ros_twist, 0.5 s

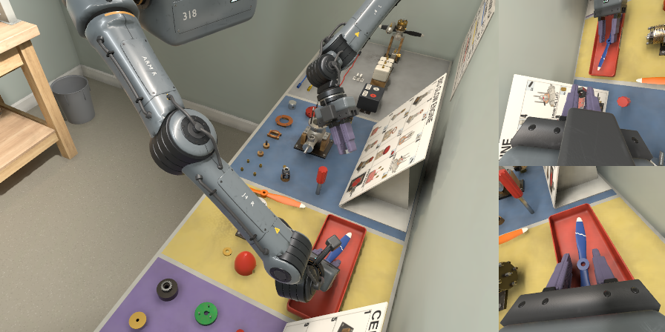R 540 -33 29, -12 77 -63, 99 16 0, 39. L 413 153 207, 72 -25 -65, -69 -28 -67, 16. Base. Camera 759 -510 838, -52 48 -71, 67 74 2

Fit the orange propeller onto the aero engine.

right_twist: {linear: {x: -0.020, y: 0.006, z: 0.141}, angular: {x: 0.00, y: 0.00, z: -0.28}}
right_gripper: {position: 0.040}
left_twist: {linear: {x: 0.000, y: 0.000, z: 0.000}, angular: {x: 0.00, y: 0.00, z: 0.00}}
left_gripper: {position: 0.000}
cmd_vel: {linear: {x: 0.000, y: 0.000}, angular: {z: 0.000}}
